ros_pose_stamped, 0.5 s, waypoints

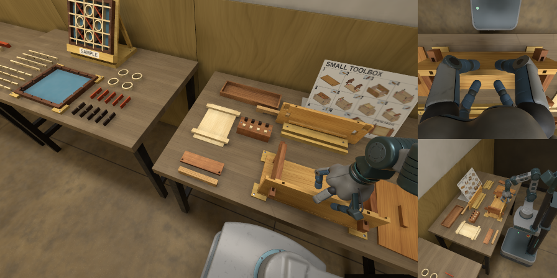R 336 -85 959, 1 1 -100, 71 70 2, 50, tips 0 -35 157, 34 0 157, 0 34 157, -34 0 157. Base. Head 22 54. Camera 7 190 1544, 54 22 -81, 37 -93 0
pose: {position: {x: 0.3360, y: -0.0845, z: 0.9590}, orientation: {x: 0.385, y: 0.923, z: 0.007, w: 0.004}}
gripper: {position: 0.0496}
thumb: {thumb_x: 0.0000, thumb_y: -0.0346, thumb_z: 0.1571}
index: {index_x: 0.0345, index_y: 0.0000, index_z: 0.1573}
middle: {middle_x: 0.0000, middle_y: 0.0340, middle_z: 0.1571}
ring: {ring_x: -0.0341, ring_y: 0.0000, ring_z: 0.1569}
base: {forward: 0.0000, left: 0.0000, turn_left: 0.000}
head: {pan: 0.383, tilt: 0.943}

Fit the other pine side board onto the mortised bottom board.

pose: {position: {x: 0.4280, y: -0.0844, z: 0.9812}, orientation: {x: 0.384, y: 0.923, z: 0.006, w: 0.003}}
gripper: {position: 0.0515}
thumb: {thumb_x: 0.0000, thumb_y: -0.0355, thumb_z: 0.1571}
index: {index_x: 0.0357, index_y: 0.0000, index_z: 0.1573}
middle: {middle_x: 0.0000, middle_y: 0.0351, middle_z: 0.1570}
ring: {ring_x: -0.0352, ring_y: 0.0000, ring_z: 0.1569}
base: {forward: 0.0001, left: 0.0000, turn_left: 0.001}
